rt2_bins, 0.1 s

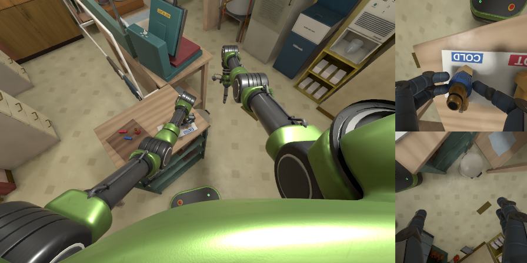R 689 -328 166, 10 -2 -100, 97 -21 10, 126, tips 0 -75 146, 12 74 147, -12 74 147. L 576 -57 56, 4 -21 -98, -16 96 -21, 36, tips 0 27 129, 12 -27 131, -12 -26 130. Base. Camera 97 -17 919, 42 -10 -90, -23 -97 0

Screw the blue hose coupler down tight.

0 128 128 128 128 128 128 0 128 128 128 128 128 128 128 128 128 128 128 128 128 128 167 181 128 128 128 128 128 128 128 128 128 128 128 128
